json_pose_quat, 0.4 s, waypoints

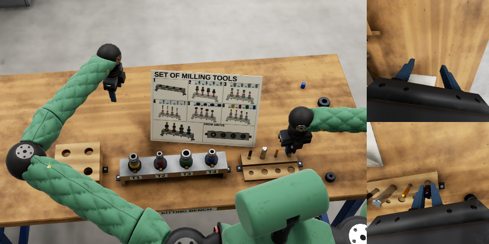R 547 -188 864, 0 0 -100, 10 -99 0, 15. L 803 477 952, 0 0 -100, 97 -23 0, 65. Base. Camera -387 272 2426, 57 -3 -82, -5 -100 0
{"right": {"position": [0.547, -0.188, 0.864], "rotation": [0.001, 0.999, 0.051, -0.002], "gripper": 0.015}, "left": {"position": [0.803, 0.477, 0.952], "rotation": [0.002, 0.785, 0.620, 0.000], "gripper": 0.065}, "base": [0.000, 0.000, 0.000]}

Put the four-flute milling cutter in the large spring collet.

{"right": {"position": [0.546, -0.175, 0.936], "rotation": [0.001, 0.999, 0.051, -0.001], "gripper": 0.000}}
